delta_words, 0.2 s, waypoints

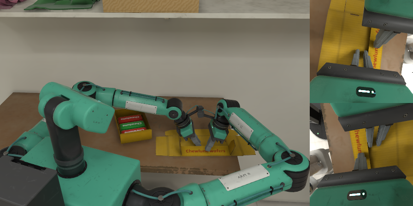R 216 830 1013, -31 95 -2, 0 2 100, 0. L 177 836 1057, 52 85 -1, -3 0 -100, 13. Base. Camera 853, -1 51 86, 100 2 0

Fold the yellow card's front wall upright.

R right 4 up 9 near 13 tipright 4 L right 1 down 14 near 1 tipnear 1 tipleft 1 open 1 B500500500
